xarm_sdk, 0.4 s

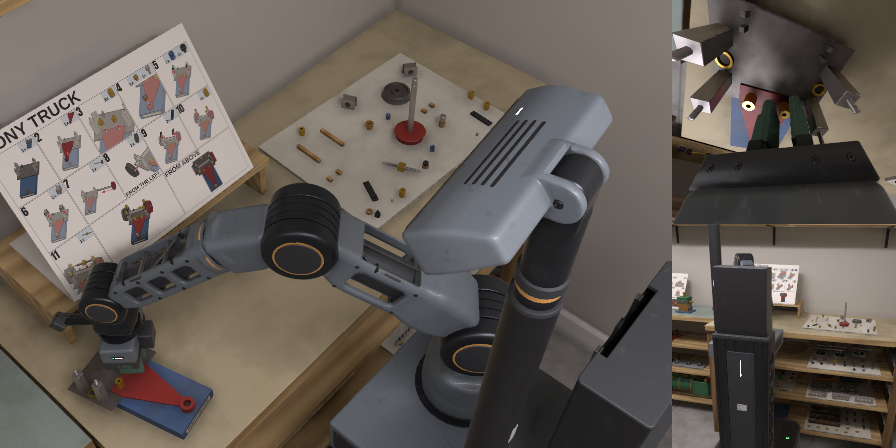R 498 326 50, 0 0 -100, 70 -72 0, 16. Base. Camera -205 616 1186, 43 -49 -76, -75 -66 0
arm.set_servo_cartesian([497.6, 325.9, 50.1, 179.9, -0.2, 44.3])
arm.set_gripper_position(149)
base.move(0.0, 0.0, 0.0)

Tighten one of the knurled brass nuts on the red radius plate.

arm.set_servo_cartesian([497.5, 325.2, 48.6, 179.9, -0.2, 40.8])
